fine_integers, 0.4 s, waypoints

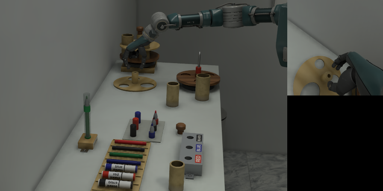R 737 13 85, -1 0 -100, 93 38 -1, 40, tips 15 19 124, 24 75 125, 6 75 125, -10 40 66, -21 40 59. Base. Camera -294 1729 723, 46 -81 -36, -86 -50 2
73718,1347,8467,-17451,-26018,141,4035,1488,1945,12398,2397,7476,12525,594,7484,12462,-978,4005,6575,-2117,3958,5909,0,0,0

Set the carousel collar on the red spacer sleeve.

73685,1405,7298,-17320,-26140,96,4044,1508,1978,12399,2394,7480,12523,589,7405,12455,-983,3989,6537,-2086,3960,5871,0,-1,0
